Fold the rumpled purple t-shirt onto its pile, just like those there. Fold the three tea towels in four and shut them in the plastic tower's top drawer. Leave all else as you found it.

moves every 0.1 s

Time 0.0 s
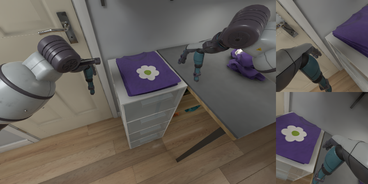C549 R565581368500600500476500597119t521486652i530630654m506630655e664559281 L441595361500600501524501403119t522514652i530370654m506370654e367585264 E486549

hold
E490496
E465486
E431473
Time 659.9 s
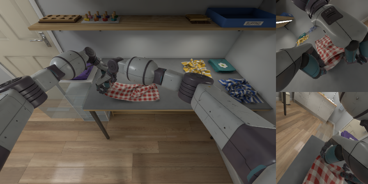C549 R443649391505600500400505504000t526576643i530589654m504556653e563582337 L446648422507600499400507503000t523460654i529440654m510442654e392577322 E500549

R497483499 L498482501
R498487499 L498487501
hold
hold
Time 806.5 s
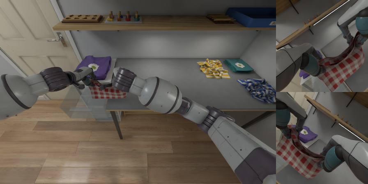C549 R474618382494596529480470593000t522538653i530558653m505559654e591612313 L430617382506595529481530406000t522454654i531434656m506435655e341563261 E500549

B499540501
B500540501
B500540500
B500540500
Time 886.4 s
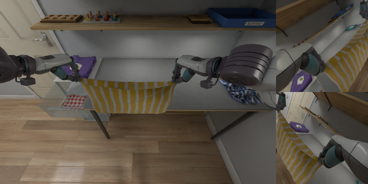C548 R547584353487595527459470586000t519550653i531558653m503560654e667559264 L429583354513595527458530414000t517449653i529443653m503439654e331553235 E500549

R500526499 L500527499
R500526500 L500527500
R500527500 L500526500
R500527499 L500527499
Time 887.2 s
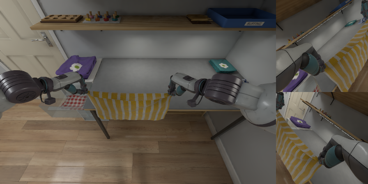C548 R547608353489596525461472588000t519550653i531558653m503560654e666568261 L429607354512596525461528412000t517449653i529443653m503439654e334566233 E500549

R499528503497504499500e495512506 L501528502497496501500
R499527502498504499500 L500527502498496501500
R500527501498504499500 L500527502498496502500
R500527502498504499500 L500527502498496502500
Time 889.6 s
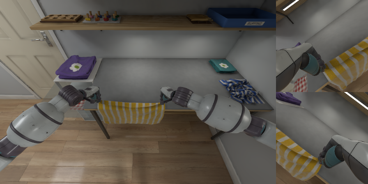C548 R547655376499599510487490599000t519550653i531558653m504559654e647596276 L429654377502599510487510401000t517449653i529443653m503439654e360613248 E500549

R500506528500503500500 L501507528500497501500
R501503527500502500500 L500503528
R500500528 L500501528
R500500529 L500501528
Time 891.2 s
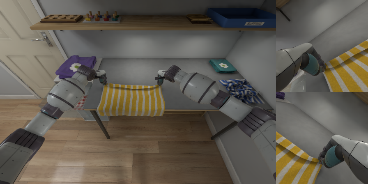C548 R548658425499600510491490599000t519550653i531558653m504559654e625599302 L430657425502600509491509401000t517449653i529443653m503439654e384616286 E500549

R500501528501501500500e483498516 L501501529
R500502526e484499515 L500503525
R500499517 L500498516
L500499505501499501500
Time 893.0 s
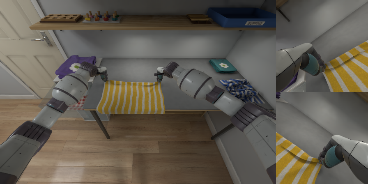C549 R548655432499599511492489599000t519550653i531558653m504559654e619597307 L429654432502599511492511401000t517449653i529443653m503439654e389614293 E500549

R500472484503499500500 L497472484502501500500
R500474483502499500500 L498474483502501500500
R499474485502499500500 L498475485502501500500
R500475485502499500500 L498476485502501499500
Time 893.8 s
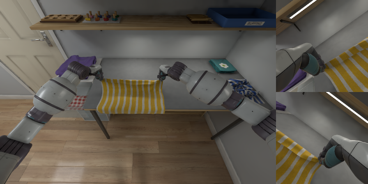C548 R548638415498597523491477597000t519550653i531558653m504559654e633594297 L428637416503597522490523403000t517449653i529443653m503439654e376615279 E500549

R500491472507500501500 L499490473507500499500
R499492473506500501500 L499492473506500499500e483500471
R500492473506500501500 L500492473506500499500
R500493473507500500500 L499492473507500499500
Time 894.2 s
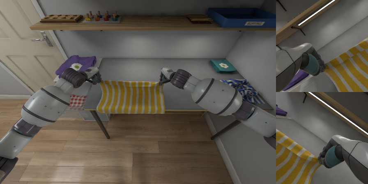C549 R548634404497594533491467594000t519550653i531558653m504559654e640596287 L428633405504594532491533406000t517449653i529443653m503439654e369616266 E500549

R500501471508500500500 L499501471508500499500
R499507471510500501500e512509471 L499508471510500499500
R500512470512500501500e511511468 L500512471511500499500
R500513470512500501500 L499512471512500499500
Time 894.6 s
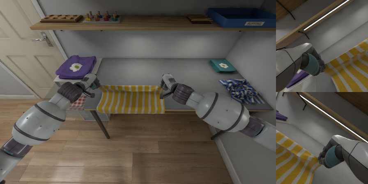C548 R548637392496588547492453588000t519550653i531558653m504559654e645600275 L428636393505589546491546412000t517449653i529443653m503439654e366620248 E500549

R500513470511500501500 L499512470512500499500
R499512471512500501500 L499512470512500499500
R500512471512500501500 L500513471512499499500
R500514471512500501500e502515466 L499514472512499499500
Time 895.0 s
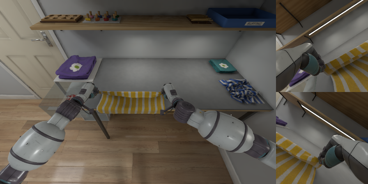C548 R547641380494579561492439579000t519550653i531558653m504559654e648606261 L428640381507579561492561421000t517449653i529443653m503439655e371627227 E500549

R500517475514500501500e498517467 L500517475514500498500
R500521479516500501500e493522466 L499521478515500498500
R500523481516501501500e489524466 L499523480516499498500
R500524481516501501500e487523468 L499523481516499499500
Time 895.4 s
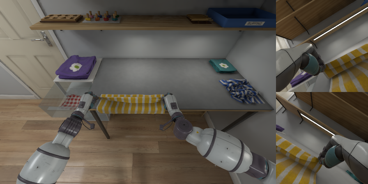C548 R548648371493564576494423564000t519550653i531558653m504559654e646613247 L428647372509564576494577436000t517449653i529443653m503439655e389638206 E500549

R500523481516500501500 L499524480516499499500
R500524481516500501500 L500524481516499498500
R500521484517500502500 L499520485517500498500
R500518487517500502500 L500516489517500498500i499520489
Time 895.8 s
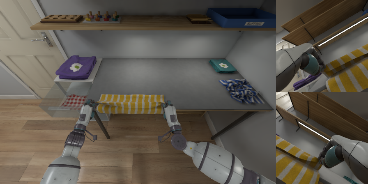C548 R547655364491544589496410544000t519550653i531558653m504559654e641621237 L428654365510544589495590457000t516446652i529443653m502437656e416648193 E500549

R500517490517501501500 L501517490516499498500
R500515491516501501500 L501514490516499498500t510466483
R499510494510500501500 L500509493510499499500
R500504498504500500500 L500504498
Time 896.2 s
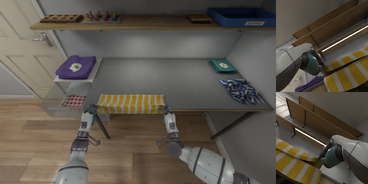C548 R547659361491527596497404527000t519550653i531558653m504559654e635626235 L428658362510527596497596474000t516446652i529443653m502436656e434652193 E500549

R500500501
hold
hold
R500500500
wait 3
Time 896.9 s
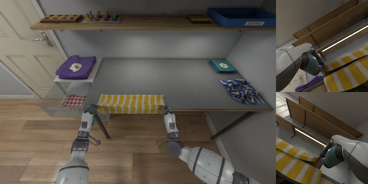C548 R547659361491527596497404527000t519550653i531558653m504559654e635626235 L428658362510527596497596473000t516446652i529443653m502436656e435652193 E500549

R500502497503500500500 L500502497503500499500
R500504493506500501500 L500504494506500499500
R500507493506500501500 L500507494506500499500
R500508496505500500500 L500507496505500500500
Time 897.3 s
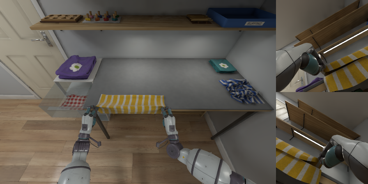C548 R547661359491520598498402520000t519550653i531558653m504559654e634628235 L428660360511520597499598480000t516446652i529443653m502436656e438652194 E500549

R500509498505500500500 L500509497505500500500
R501509499505500500500 L500509498504500499500e501502506
R500506500 L500506499
L500502500501500500500
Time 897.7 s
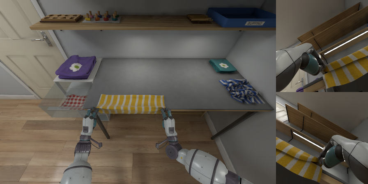C549 R547663358490515598498401515000t519550653i531558653m504559654e631630235 L428662359511515598499599485000t516446652i529443653m502437656e439653195 E500549

R500500499
hold
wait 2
R500499500
L499499499
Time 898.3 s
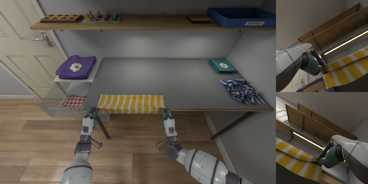C548 R547663358490515598498401515000t519550653i531558653m504559654e631630235 L428662359511515598499599485000t516446652i529443653m502437656e439653196 E500549

hold
hold
hold
R500500500501500500500 L500500500501500500500
R500500499502500501500t505528487i498485492m503494495 L500500499502500500500t509475488i499512493m504510493e494499501
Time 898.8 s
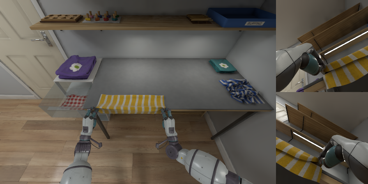C548 R547663358490514598498401514000t519550653i531558653m504559654e631630236 L428662359511514598499599486000t516446652i529443653m502437656e439653196 E500549

Rt503506496i500506501m502509499 Lt506498497i500492501m503495497e490499500
R500500499t502487500i500521502m501516500 L500500499t505518502i501480502m502484499
R500500498t501481501i501522501m501517500 L500501498t506523503i501478502m502483499e491499498
Rt501481502i500516500m501517501 Lt505521503i501482501m501486500e489498498
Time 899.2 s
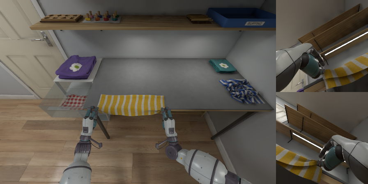C548 R547663357490513599499401513014t521541652i531576655m505574654e631630235 L428662358511513599499599487015t521459653i529425655m505422655e436652195 E500549

R500500499t500491501i499508500m501509501 L500500499t501509501m501494500
R500500499t500498500 L501500499t500502500e491498499
Ri499501500 Le489498498
R500500499t500501500 L500500499
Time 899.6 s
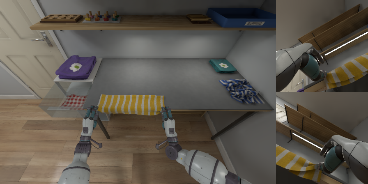C548 R547663357490513599499401513031t521532653i530583655m506584655e631630235 L428662358510513599499599487031t522468654i530417655m506416655e431652194 E500549

hold
hold
hold
hold
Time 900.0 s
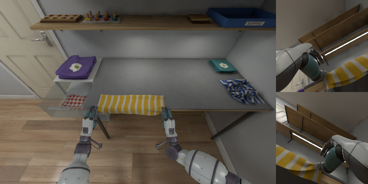C548 R547663357490513599499401513030t521533653i530583655m506584655e631630235 L428662358510513599499599487031t522468654i530417655m506416655e431651194 E500549

R500501495501500500500 L499501495501500500500e493498497
R500502490502500500500 L499502490502500500500e491496494
R500503487502500500500 L500503488502500500500e492496492
R500502488502500500500 L500503488502500500500e493496493
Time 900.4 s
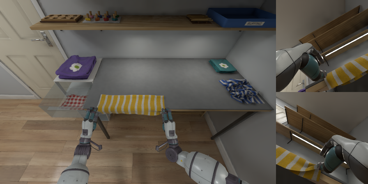C548 R547664354490511599499401511030t521533653i530583655m506583655e631630234 L428663355510511599499599489031t522468654i530417655m506416655e429650192 E500549

R500504487502500500500 L500505487502501499500e489496492
R500504487502500500500 L500504486e487495492
R499505486502500500500 L500505485502500500500e491495491
R500503487503500500500 L499503487
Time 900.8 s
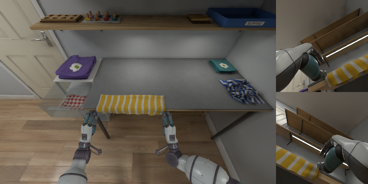C549 R547665348490508599499400508030t521533653i530583655m506583655e631630231 L428664348511508599499600492031t522468654i530417655m506416655e424648188 E500549

R500503491 L500503492501500500500
R500502497
hold
hold
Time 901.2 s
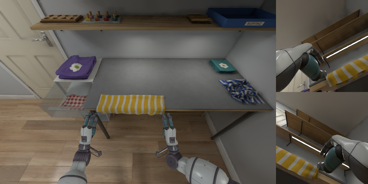C548 R547666346490507599499400507030t521533653i530583655m506583655e630631231 L428665346511507599499600493031t522468654i530417655m506416655e424648187 E500549

hold
hold
hold
hold
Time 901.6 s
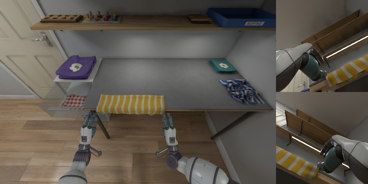C548 R547666346490507599499400507030t521533653i530583655m506583655e631631231 L428665347511507599499600493031t522468654i530417655m506416655e424648187 E500549

hold
hold
hold
hold
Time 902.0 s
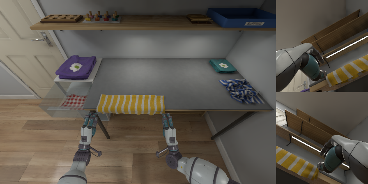C548 R547666346490507599499400507030t521533653i530583655m506583655e631631231 L428665347511507599499600493031t522468654i530417655m506416655e424648187 E500549

hold
hold
R500501500500501500500t500499500i500501500 L501493501494500501500
R499503500t500496500i500504500m500504500 L502486502487501502500t500504500i500496500m500496500
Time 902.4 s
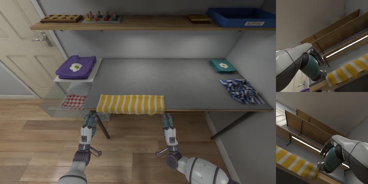C549 R547666346491507599499400507031t521533653i530583655m506583655e630631230 L428664347511510599499599490031t522468654i530417655m506416655e424647186 E500549

R499503500500502500500t500493500i500508500m500508500 L502482502484502502500t500507500i500493500m500493500
R499503501t500490500i500510500m500510500 L502482502484502502500t500510500i500490500m500490500
R498504501t500489500i500511500m500511500 L502482502484501502500
R499504501500501500500t500489500i500511500m500511500 L503483503484501502500
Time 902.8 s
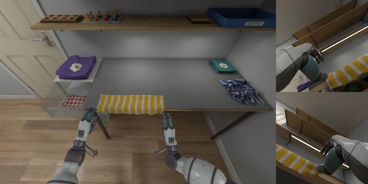C548 R547668346492507599499400507052t521522653i530594655m506594655e629632231 L429658348512534593496594467050t522477654i530407655m506407655e416642179 E500549

R499504501500502501500t500491500 L503483503484501502500
R499503501t500495500 L503482503484502502500
R499503501500502500500 L502482502484502502500
R499503501 L503483504484502503500
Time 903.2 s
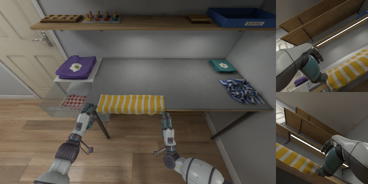C548 R547669346495506600500400506067t521514653i530601655m506602655e626634230 L430652349513555582492583445052t521478653i530406655m506406655e404638178 E500549

R499504501 L508486508485503504500
R499504501 L512489513486505504500
R499505501 L513491515486507504500
R499504501 L513491516486507504500
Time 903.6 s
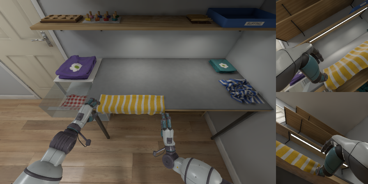C548 R546671347495506600500400506067t521514653i530602655m506602655e625635231 L434647353514572568484569430052t522478654i530406655m506406655e387633190 E500549

R499504501 L513491516486507504500
R500504501 L514491515486507505500
R500504501 L514491515486507505500
R500504501 L514491516486507504500
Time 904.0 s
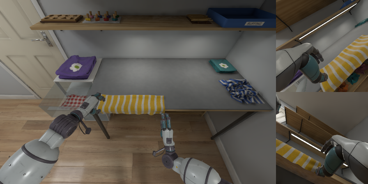C548 R546673347496506600500400506067t521514653i530602655m506602655e624636231 L440645359514585550472552419052t522478654i530406655m506405655e370625211 E500549

R499504501 L514491516485507504500
R499504501 L513491516485507504500
R499504502 L513491516486507504500
R499504501 L516492516487508504500
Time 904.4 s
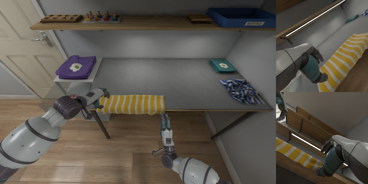C549 R546675347496506600500400506067t521514653i530602655m506602655e623636232 L446642365512595530462532413052t522478654i530406655m506405655e361617235 E500549

L526494516490510504500
R500501500 L535497515494513503500
L541499515496515503500
L541499515497515503500
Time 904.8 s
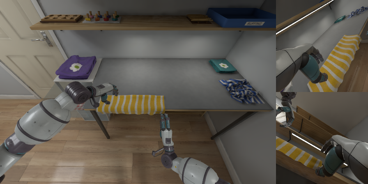C548 R545675348496506600500400506067t521514653i530602655m506602655e622637232 L459641371510598517445520419052t522478654i530406655m506405655e366616256 E500549

L541498515497514503500
L541499514497514503500
L541499514497515503500
L540499515497515503500
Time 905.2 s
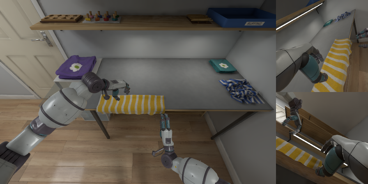C548 R545675348496507600500400507067t521514653i530602655m506602655e622637232 L477640377508599511428513432052t522478654i530406655m506405655e377617275 E500549

L540499515496514503500
L541500514496514503500
L541500514497514503500
L541499514497514503500
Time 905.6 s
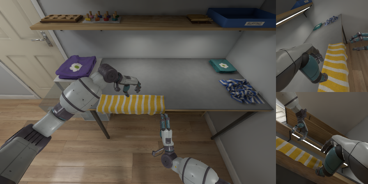C549 R545675348496507600500400507067t521514653i530602655m506602655e622637232 L494640383504600504415506448052t522478654i530406655m506405655e391616293 E500549

L541499514497514503500
L541500514497514503500
L540505510498512502500
L539510506500511501500
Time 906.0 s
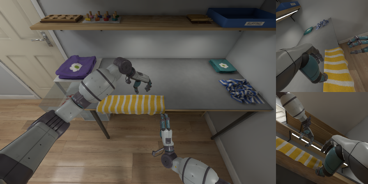C549 R545675348496507600500400507067t521514653i530602655m506602655e622637232 L511641389500600499406500466052t522478654i530406655m506405655e407613307 E500549

L538513503500510501500
L538512503500510501500
L539513503501510501500
L539513504501509501500
